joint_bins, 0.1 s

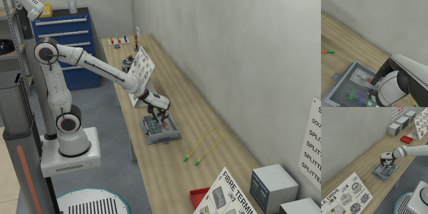R joints 3 -12 137 6 19 -14, 527 13 69, 3 6 -100, 100 -5 3, 4, tips 21 47 175, 23 81 178, 9 64 89, -14 61 80, -31 59 72. Torso joints 404. Base. Camera 189 -1406 952, 21 85 -48, 97 -25 -4

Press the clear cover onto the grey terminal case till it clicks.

128 126 127 126 131 129 18 128 126 128 128 130 128 128 128 128 128 128 128 128 128 128 128 128 128 128
